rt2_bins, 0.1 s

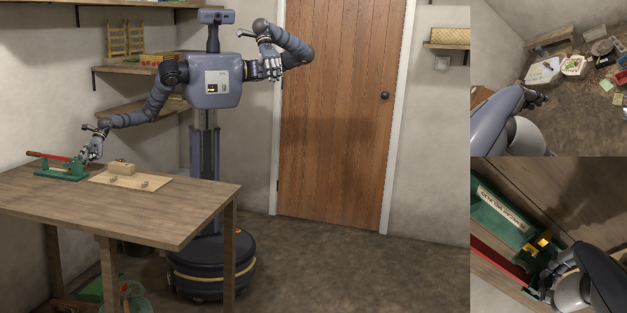R 193 -669 889, 80 -60 -7, -6 3 -100, 9, tips 14 35 124, 23 60 125, 5 58 125, -10 43 56, -22 42 51. L 560 70 1280, 0 0 -100, -100 0 0, 96, tips 15 12 123, 21 -106 124, 4 -106 125, -13 -107 122, -28 -104 102. Base. Camera 2286 -678 1522, -90 32 -30, 33 94 2

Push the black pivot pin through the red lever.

0 128 128 128 128 128 128 255 127 118 131 128 134 130 128 134 131 128 128 128 128 128 128 128 128 128 128 128 128 0 128 128 128 128 128 128 128 128 128 128 128 128 128 128 128 128 128 128
